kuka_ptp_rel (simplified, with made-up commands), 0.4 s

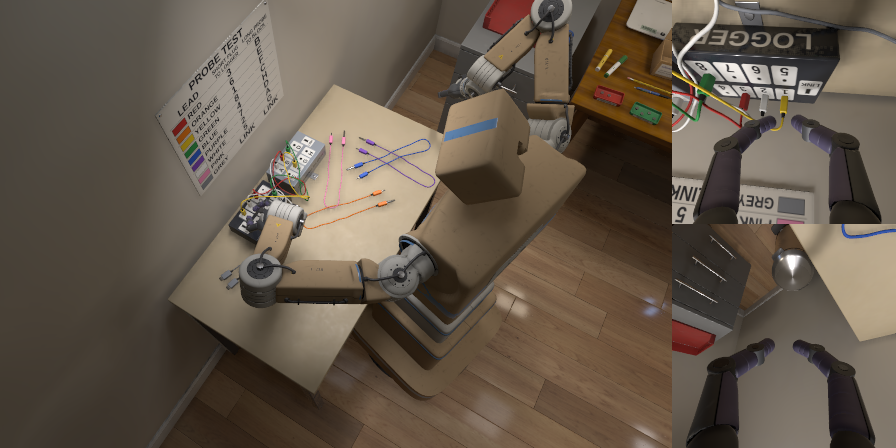R joints 143 34 -146 145 -66 -24 123, 383 -372 157, 53 -27 -80, 45 89 0, 21, tips 0 -19 146, 0 18 146. L joints 106 54 -119 119 -53 -45 74, 508 356 105, 72 12 -68, -27 95 -12, 17, tips 0 16 145, 0 -17 146. Torso joints 452. Base. Camera -151 604 1389, 33 -28 -90, -68 -73 -2

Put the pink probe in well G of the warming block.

R: PTP_REL {A1 0.01, A2 0.00, A3 0.04, A4 -0.14, A5 0.03, A6 0.12, A7 -0.14}
R: GRIP(20.4)
L: PTP_REL {A1 5.17, A2 -1.20, A3 2.02, A4 7.08, A5 -7.33, A6 3.93, A7 23.74}
L: GRIP(19.4)
L: SET_thumb({thumb_x 0.0, thumb_y 1.8, thumb_z 1.1})
L: SET_index({index_x 0.0, index_y -1.6, index_z 0.2})
